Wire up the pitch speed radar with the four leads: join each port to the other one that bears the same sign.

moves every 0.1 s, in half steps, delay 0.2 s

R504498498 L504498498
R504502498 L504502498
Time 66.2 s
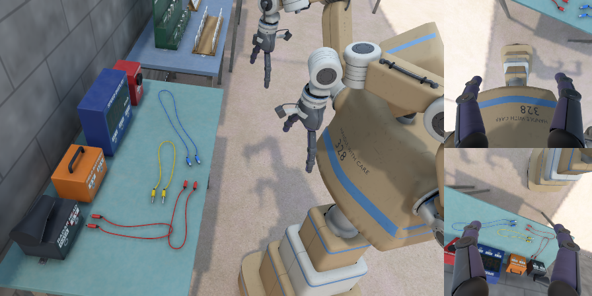C546 R542649487500600499525499403126t500426646i500574647e593584509 L560648397500600500475500597126t500575646i500426647e612583358

R503514497e497518497 L503516497e501518501
R501532499e497536497 L503532497e503534500
R503546497e496548502 L503546497e501544499
R503552497e496550507 L504552498e497544497
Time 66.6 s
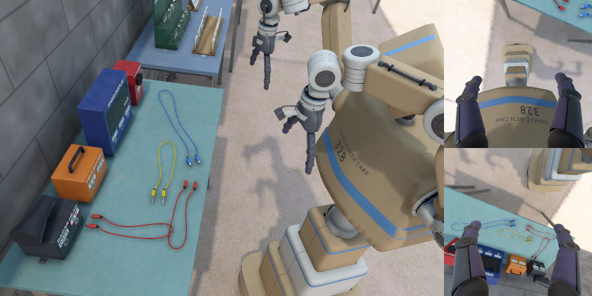C546 R542652487500600499525499403126t500426646i500574647e592585510 L560650397500600500475500597126t500575646i500426647e612584358

R504546498e496546504 L504548498e497542497
R504540498e497542500 L504540498e499542499
R504538498e499542499 L503538497e500542500
R504536498e499542499 L503538497e500542500
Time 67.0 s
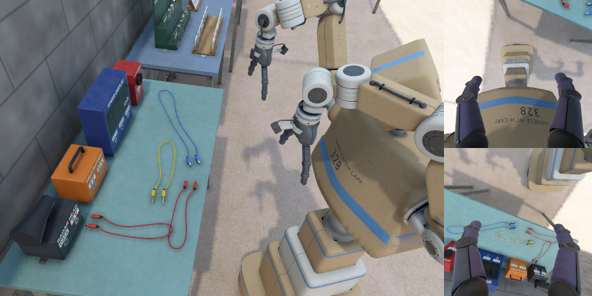C546 R542663487500600499525499403126t500426646i500574647e592595511 L560661397500600500474500597126t500575646i500426647e612593357

R504530498e501538493 L504530498e503542503
Re501526490 L504516498e504530504
R504502498
hold
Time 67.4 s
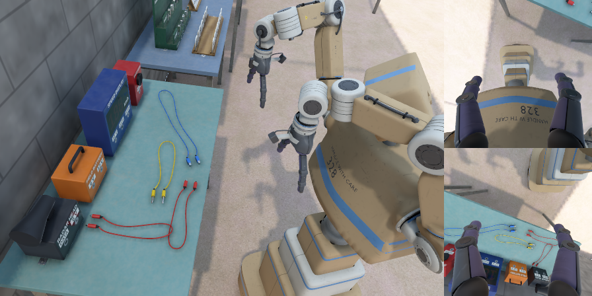C546 R542670487500600499525499403126t500426646i500574647e593605510 L560669397500600500474500597126t500575646i500426647e613603357

hold
hold
R494512500479488502500t500502500i500498500e507520534
R487526502456478504500t500512500i500488500e513542569
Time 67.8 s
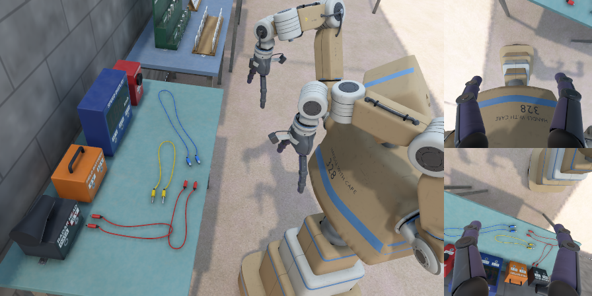C546 R542670487500600499525499403126t500426646i500574647e593605510 L560669397500600500475500597126t500575646i500426647e613603357

R487530505445472507500e516562587
R490528502445474510500t500510499i500490499
R491528498448476512500t500507499i500490499
R490530496454478515500t500506500i500489500
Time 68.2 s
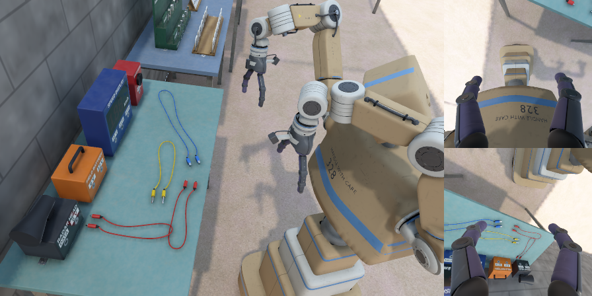C546 R539675487500595470540473412108t500437646i500562647e595612521 L560669397500600500475500597126t500575646i500426647e613603357

R490530496458480516500t500505500i500488500
R490530496462484515500t500506500i500488500
R489530498467486513500t500507500i500488500
R487532496471486514500t500508500i500488500
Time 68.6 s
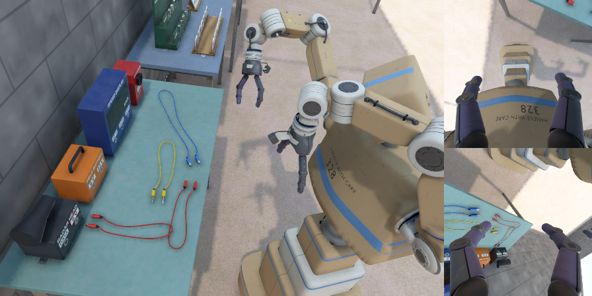C546 R537681486497580440556452433087t500445646i500549647e595632537 L560669397500600500475500597126t500575646i500426647e613603357

R486532498477488514500t500508500i500488500
R484532497479490514500t500508500i500488500
R483534495482492514500t500508500i500488500
R481534497485492513500t500510500i500488500
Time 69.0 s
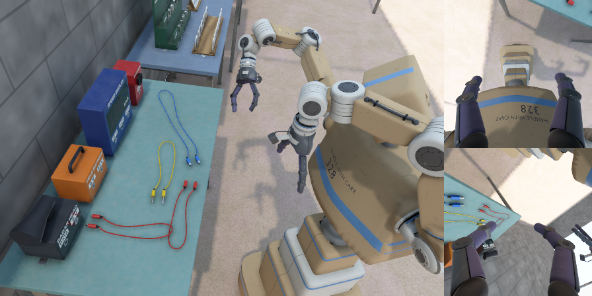C546 R533688485497566425567445450063t500455646i500535647e593648543 L560669397500600500475500597126t500575646i500426647e613603356

R479534497485492513500t500512500i500490500
R479534497488494513500t500512500i500495500
R476536497491494513500t500512500i500497500
R473536497494494516500t500503500i500498500
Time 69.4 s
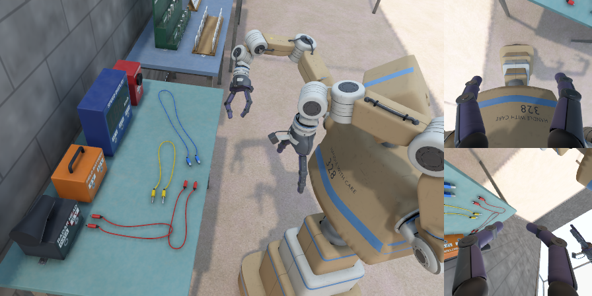C546 R528696484496556417575447461037t500468646i500522647e591655544 L560669397500600500475500597126t500575646i500426647e613603357

R471538496494494516500t500509497i500483494
R470538497497496516500t500505500i500499500
R467538497499496516500t500503501
R467538497502494515500t500501500i500501500
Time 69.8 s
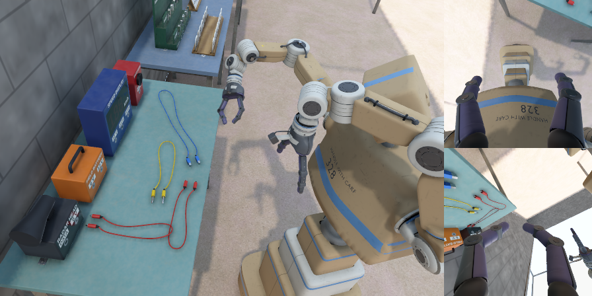C546 R522704484494551414582453467017t500478645i500512644e586660544 L560669397500600500475500597126t500575646i500426647e613603357

R466540496504494517500t500501500i500504501e447560479
R466540493508492518500i500503501e449540476
R464540495512490519500t500500501e449520473
R462540495516488518500e442510466
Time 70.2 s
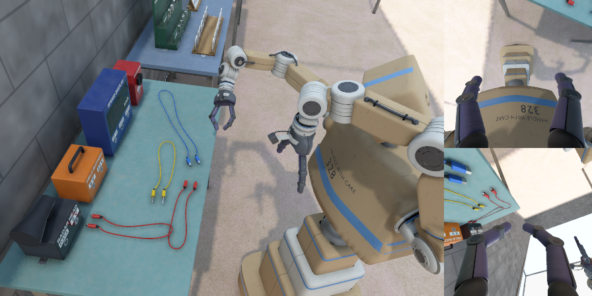C546 R513714484492551415589465470020t500481645i500518646e574673540 L560669397500600500475500597126t500575646i500426647e613603357

R460540496519486517500e440498462
R459540495524484519500e440492459
R457540494531480520500e431486451
R457540494536476519500e431476442
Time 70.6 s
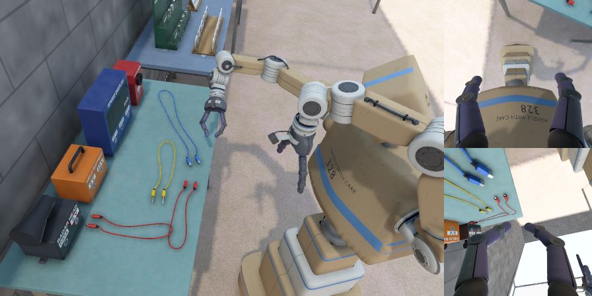C546 R505722484493559420594478476022t500480646i500519647e566674535 L560669397500600500475500597126t500575646i500426647e613603357

R466532496538476515500e441468443
R474522496533478511500e451468447
R480518495529480510500e457476453
R481516497526480510500e465478452
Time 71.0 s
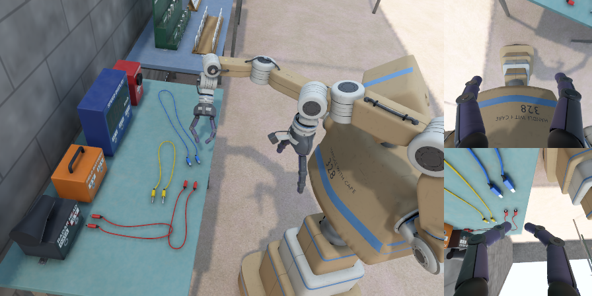C546 R496731483498576435599494489022t500480646i500519647e553670524 L560669397500600500475500597126t500575646i500426647e613603357

R489510498517488508500
hold
hold
R507496498500500500500
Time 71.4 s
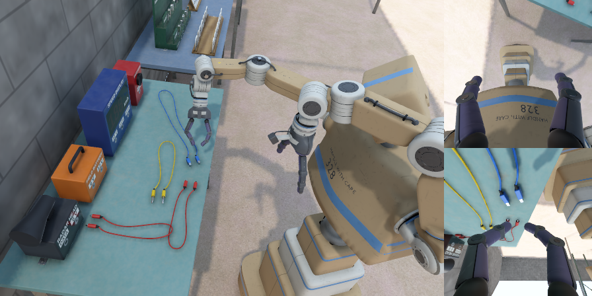C546 R492734483500585447600500500022t500480646i500519647e546665516 L560669397500600500475500597126t500575646i500426647e613603357

R506496497
hold
hold
hold
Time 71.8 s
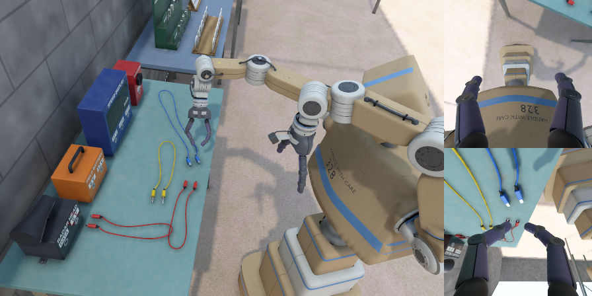C546 R493734484500585447600500500022t500480646i500519647e546665516 L560669397500600500475500597126t500575646i500426647e613603357

hold
R506496497
R510494495
hold
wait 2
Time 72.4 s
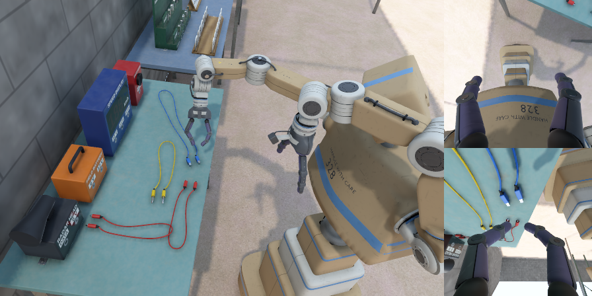C546 R493734483500585447600500500022t500480646i500519647e547665517 L560669397500600500475500597126t500575646i500426647e613603357

R504534498e496510499
R504568498e496522499
R506574500501500499500
R504558498
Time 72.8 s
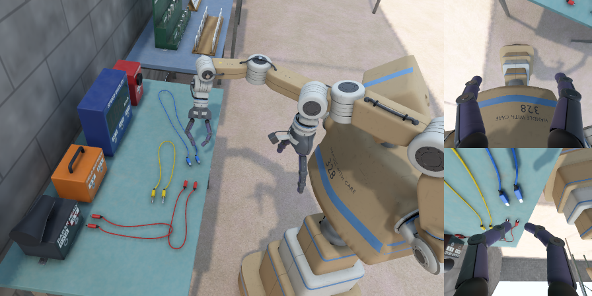C546 R493736483500585447600500500022t500480646i500519647e547666517 L560669397500600500475500597126t500575646i500426647e613603357

R504532498
hold
hold
R504496498
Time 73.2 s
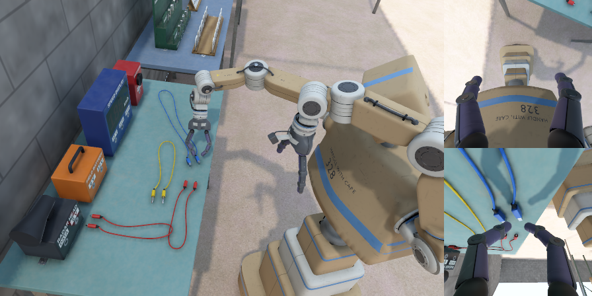C546 R493749483501585447600499500022t500480646i500519647e546671516 L560669397500600500475500597126t500575646i500426647e613603357

hold
hold
R503496497
hold
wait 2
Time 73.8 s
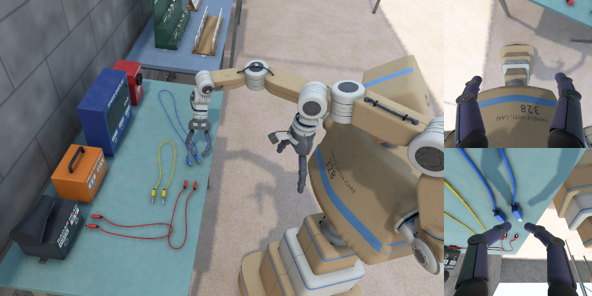C546 R493749483500585447600499500022t500480646i500519647e546671516 L560669397500600500475500597126t500575646i500426647e613603357

R503500497
R501504499500496500500
R500508497499492501500
R500506494499492501500
R501508496
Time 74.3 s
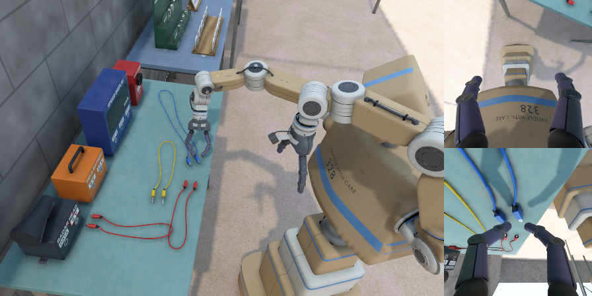C546 R493750483501585447600499501022t500480646i500519647e545671515 L560669397500600500475500597126t500575646i500426647e613603357

R503508497501498501500
R504508498501498501500
R506508497500498500500
R506508497
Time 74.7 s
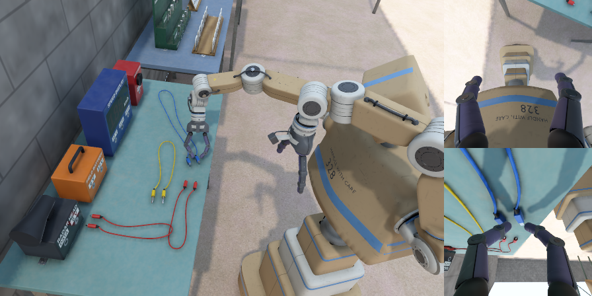C546 R492753483502585447600500505022t500480646i500519647e543673511 L560669397500600500475500597126t500575646i500426647e613603357

R504506498
R504504498
R504504498
R503504497
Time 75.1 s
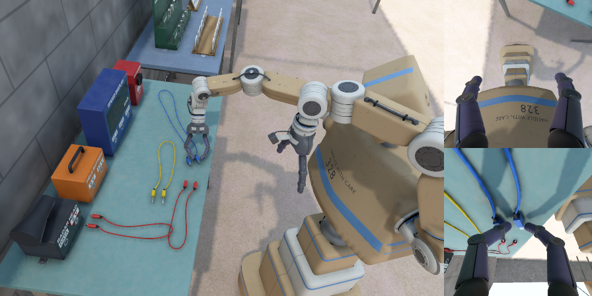C546 R492755483503585447600500506022t500480646i500519647e543674510 L560669397500600500475500597126t500575646i500426647e613603357

R504506498
R506506497
R506506497
R504496498
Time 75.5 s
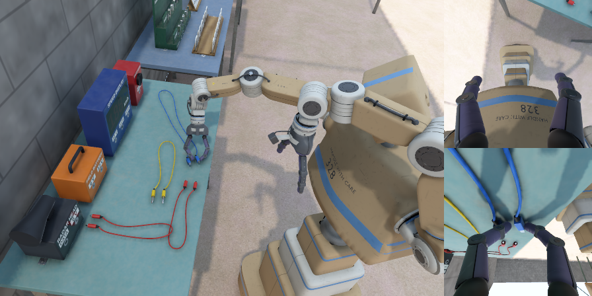C546 R492757483503585447600500506022t500480646i500519647e542675509 L560669397500600500475500597126t500575646i500426647e613603357

hold
hold
R506496497
hold
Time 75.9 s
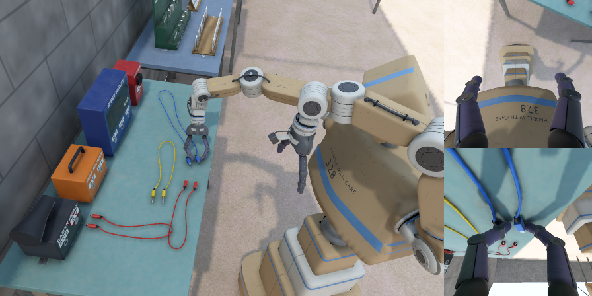C546 R492757483503585447600500506022t500480646i500519647e542675509 L560669397500600500475500597126t500575646i500426647e613603357

hold
R507496501
R510494504500498500500t500505500i500495500
hold
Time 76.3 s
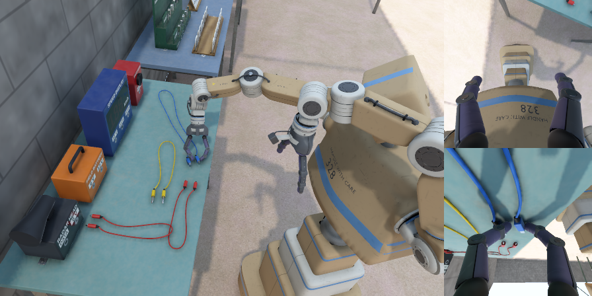C546 R492757483503585447600500506022t500480646i500519647e542675509 L560669397500600500475500597126t500575646i500426647e613603357

R506494500t500505500i500495500
R504496498t500505500i500495500
Rt500505500i500494500
Rt500507497i500488495
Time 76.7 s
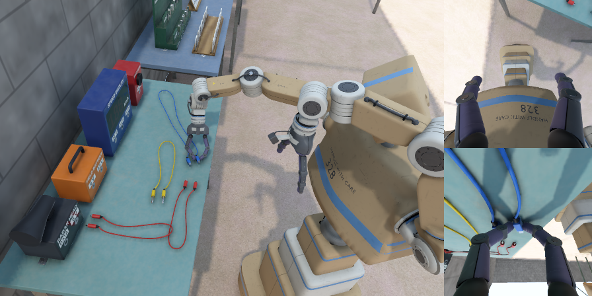C546 R493756484504585447600500507013t500486646i500515647e543675510 L560669397500600500475500597126t500575646i500426647e613603357

Rt500521488i500468481
Rt500533478i500454464
Rt500535475i500452459
R506488497t500534476i500451459
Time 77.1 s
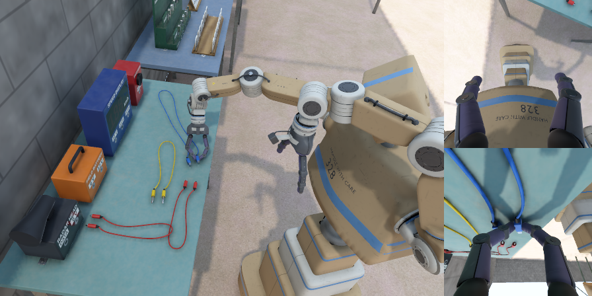C546 R492756484504585447600500507007t500489645i500512646e542675509 L560669397500600500475500597126t500575646i500426647e613603357

R508474497t500533477
R522450496
R542430495
R559432494
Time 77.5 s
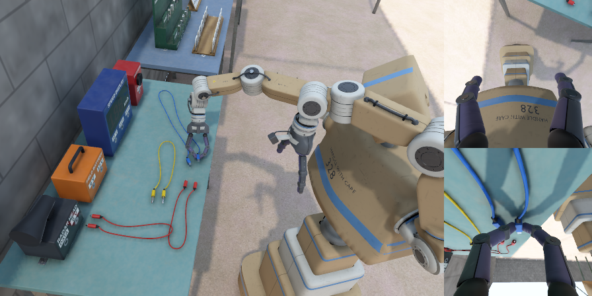C546 R493753484503585447600500507005t500490644i500512646e543673511 L560669397500600500475500597126t500575646i500426647e613603357

R566450493
R555468493
R541480494
R522488496
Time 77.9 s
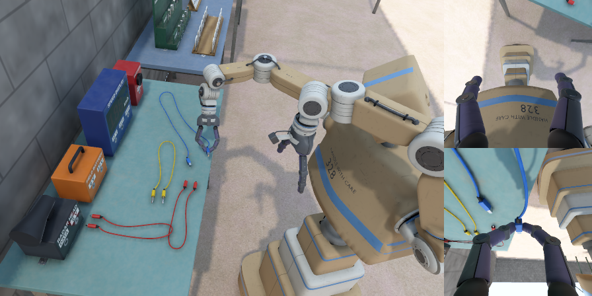C546 R504742483503585447600501506005t500490644i500512646e554669525 L560669397500600500474500597126t500575646i500426647e613603357

R511494497
hold
hold
hold
B502499500
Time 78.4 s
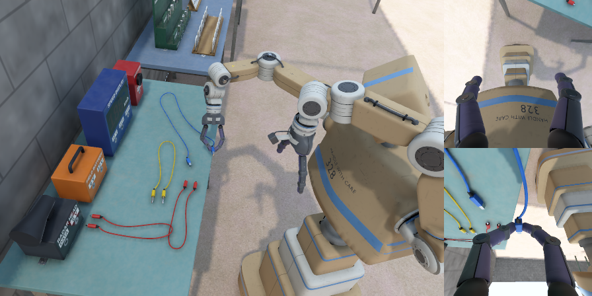C546 R508740482504585447600500506005t500490644i500512646e558668529 L560669397500600500475500597126t500575646i500426647e613603357

B506495500
B513488499
B520482498
B527477498
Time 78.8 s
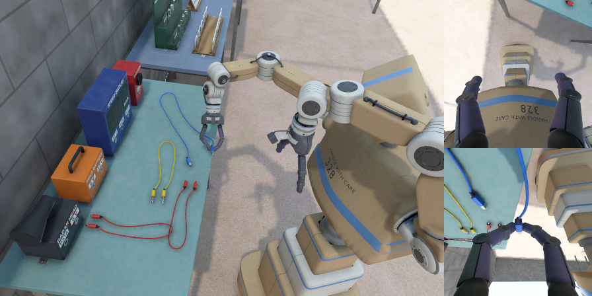C546 R506740483503585447600500506005t500490644i500512646e557668530 L559668397500600500475500597126t500575646i500426647e612603357

B533472497
B538467497
B542464497
Rt500532479i500451458 B545461497
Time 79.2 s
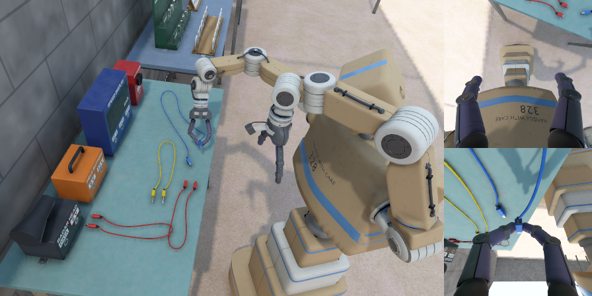C546 R492740491503585447600500506005t500490644i500512646e545668536 L543669406500600500475500597126t500575646i500426647e599603364

B547459496
B548458496
B548458496
B545461496
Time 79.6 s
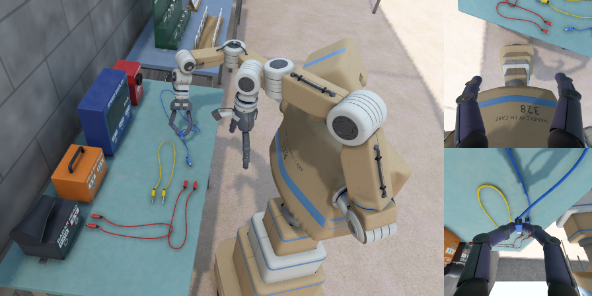C546 R471740504503585447600500505005t500490644i500512646e525668548 L521669417500600500476500597126t500575646i500426647e577603375

B542464496
B539467497
B535470498
B529475498
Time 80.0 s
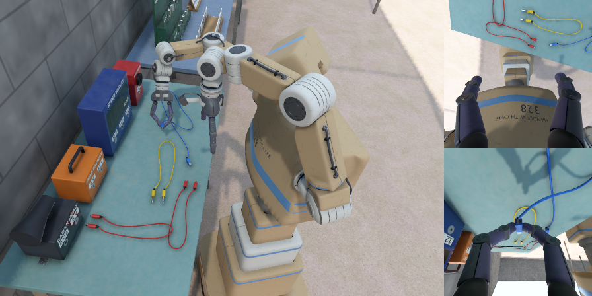C546 R450740516502585447600500504005t500490644i500512646e504668561 L499669430500600500477500597126t500575646i500426647e554603386

B523480498
B516486498
B509492499
hold
